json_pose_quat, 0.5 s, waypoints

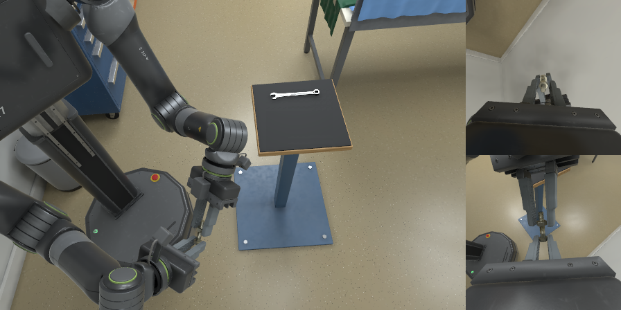R 548 31 157, -7 70 -71, 97 20 11, 16. L 538 66 184, 22 -69 -69, 95 -2 32, 25. Camera 751 -19 824, -38 35 -86, 74 67 -5
{"right": {"position": [0.548, 0.031, 0.157], "rotation": [0.258, -0.567, -0.732, -0.275], "gripper": 0.016}, "left": {"position": [0.538, 0.066, 0.184], "rotation": [0.362, 0.697, 0.599, -0.157], "gripper": 0.025}}

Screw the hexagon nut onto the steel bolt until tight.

{"right": {"gripper": 0.000}, "left": {"position": [0.538, 0.066, 0.185], "rotation": [0.285, 0.439, 0.807, -0.272], "gripper": 0.000}}
